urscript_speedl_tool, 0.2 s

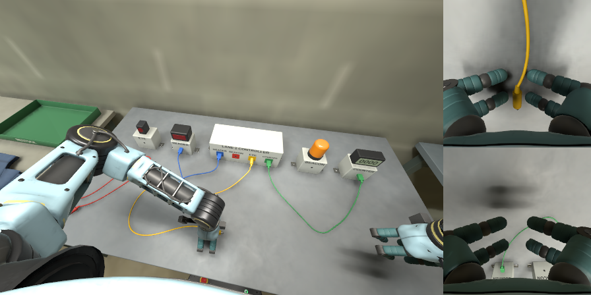R 425 497 72, 0 100 0, -98 0 20, 24, tips 19 -20 109, 19 20 109, -19 20 109, -19 -20 109. L -43 644 148, -4 100 1, 12 0 99, 23, tips 19 19 109, 19 -20 109, -19 -20 109, -19 19 109. Base. Head 12 50. Camera 638, 0 77 64, 100 0 0

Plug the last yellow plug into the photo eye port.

speedl(in_tool([0.000, 0.000, 0.000, 0.00, 0.00, 0.00]), a=5) # right
rq_move(202) # right
set_thumb([0.000, 0.000, 0.000]) # right
set_index([0.000, 0.000, 0.000]) # right
set_middle([0.000, 0.000, 0.000]) # right
set_ring([0.000, 0.000, 0.000]) # right
speedl(in_tool([0.000, 0.000, 0.000, 0.00, 0.00, 0.00]), a=5) # left
rq_move(224) # left
set_thumb([0.000, -0.026, 0.000]) # left
set_index([0.000, 0.026, -0.001]) # left
set_middle([0.000, 0.026, -0.001]) # left
set_ring([0.000, -0.029, -0.002]) # left
set_base([0.000, 0.000, 0.00])
set_head([0.00, 0.00])
